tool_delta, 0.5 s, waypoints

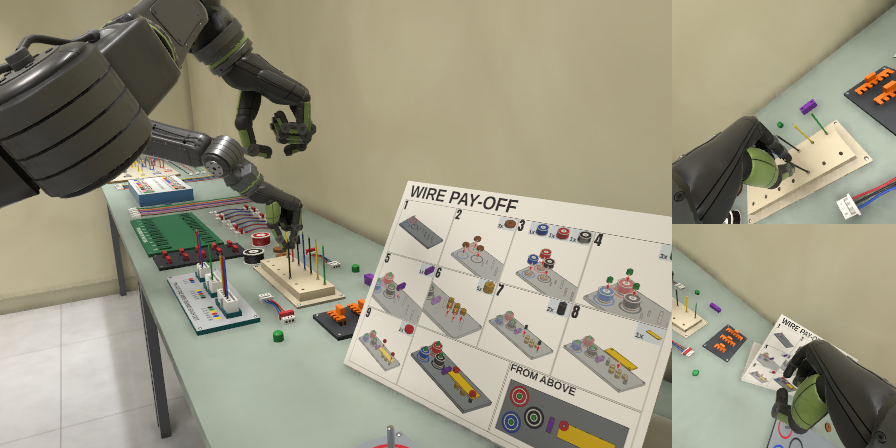R -79 98 745, 0 100 0, 90 0 44, 7, tips 17 31 107, 18 62 108, 7 44 74, -10 40 66, -21 39 60. L -114 323 1140, 6 100 0, -90 5 -43, 0, tips 15 -38 124, 16 -53 126, 7 -44 71, -10 -40 63, -22 -39 57. Base. Camera 424, -1 24 97, 100 5 0

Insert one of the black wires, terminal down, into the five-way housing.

R500500500500500500501t500500500i500500500m500500499r500500500l500501499 L499509455501500500500t500497500i500502500m500500500r500500500l500500500 B500501500
